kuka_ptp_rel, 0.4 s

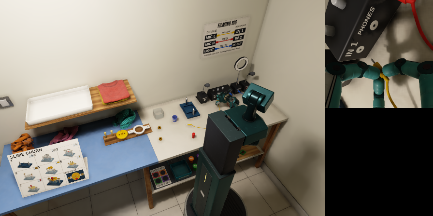R joints -60 44 61 -130 42 -49, 340 648 842, -1 60 -80, 2 -80 -60, 8, tips 0 -7 134, 14 8 136, -12 7 136. Torso joints 537. Base. Camera -690 -606 2196, 27 69 -68, 92 -38 -2

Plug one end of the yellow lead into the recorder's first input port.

PTP_REL {A1 0.18, A2 0.00, A3 -2.82, A4 8.19, A5 -3.43, A6 -7.90}
GRIP(0.0)
